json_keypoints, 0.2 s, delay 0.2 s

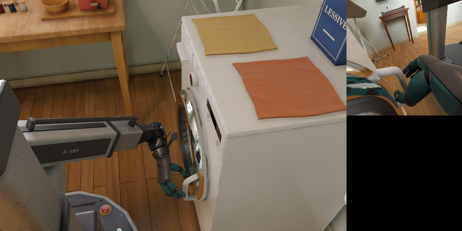R 116 -487 461, -43 -68 -59, -84 54 0, 46, tips 15 17 122, 21 78 123, 4 78 123, -12 79 120, -28 80 107. Camera -432 -366 1414, 69 -11 -72, -17 -99 -2
{"arm": {"points": [167.8, -404.8, 532.1, 143.8, -504.2, 461.1, 88.1, -468.9, 461.2], "thumb": [15.2, 16.8, 121.7], "index": [21.2, 78.0, 123.1], "middle": [4.0, 77.7, 123.0], "ring": [-12.4, 78.6, 119.8], "little": [-27.6, 80.4, 106.7]}}

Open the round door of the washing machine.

{"arm": {"points": [164.1, -410.9, 528.4, 138.4, -509.3, 457.6, 86.2, -476.3, 457.7], "thumb": [16.2, 23.8, 122.2], "index": [21.2, 75.1, 123.6], "middle": [4.0, 73.7, 123.5], "ring": [-12.9, 73.5, 119.8], "little": [-28.0, 74.9, 107.2]}}
